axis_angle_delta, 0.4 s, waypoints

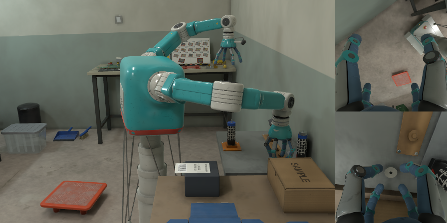R 425 -446 37, 0 -1 -100, 63 -78 0, 46, tips 0 -29 123, 30 0 124, 0 30 123, -30 0 123. L 489 275 295, 0 0 -100, 0 -100 0, 126, tips 0 73 123, 73 0 123, 0 -73 123, -73 0 123. Base. Camera -206 -1588 583, 18 95 -28, 98 -19 -4

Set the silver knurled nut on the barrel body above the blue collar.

right position: -0.2 -0.2 -2.2; rotation: 0.15 0.99 -0.08 0.1; gripper: 4.5; thumb: 0.0 0.0 0.0; index: 0.0 0.0 0.0; middle: 0.0 -0.1 0.1; ring: 0.0 0.0 0.0
left position: 0.0 0.0 0.0; rotation: 0.41 0.51 -0.76 0.1
base: 0.0 0.0 -0.1
